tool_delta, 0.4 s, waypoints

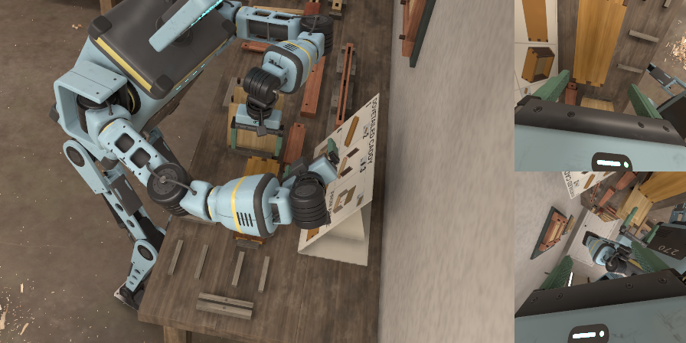R 193 989 1003, 11 30 95, -74 67 -12, 106. L 82 1160 1207, 0 100 -1, -99 0 17, 106. Base. Camera 1391, 5 72 69, 100 -7 0

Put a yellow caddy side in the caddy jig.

done
